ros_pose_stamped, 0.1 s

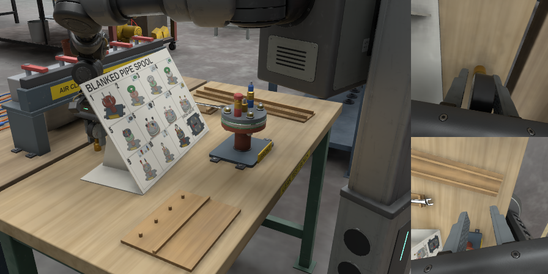R 427 -329 318, 0 0 -100, -75 -66 0, 32. L 601 346 35, 0 0 -100, 94 33 0, 35. Base. Camera -416 785 541, 69 -59 -42, -65 -76 0
right_pose: {position: {x: 0.4266, y: -0.3295, z: 0.3177}, orientation: {x: -0.911, y: 0.413, z: 0.000, w: 0.000}}
right_gripper: {position: 0.0324}
left_pose: {position: {x: 0.6007, y: 0.3463, z: 0.0350}, orientation: {x: -0.577, y: -0.817, z: 0.001, w: 0.002}}
left_gripper: {position: 0.0347}
base: {forward: 0.0000, left: 0.0000, turn_left: 0.000}

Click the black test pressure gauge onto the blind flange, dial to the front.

right_pose: {position: {x: 0.4262, y: -0.3295, z: 0.3180}, orientation: {x: -0.911, y: 0.413, z: 0.000, w: 0.000}}
left_pose: {position: {x: 0.6006, y: 0.3457, z: 0.0204}, orientation: {x: -0.577, y: -0.817, z: 0.000, w: 0.001}}
base: {forward: 0.0001, left: 0.0000, turn_left: 0.000}
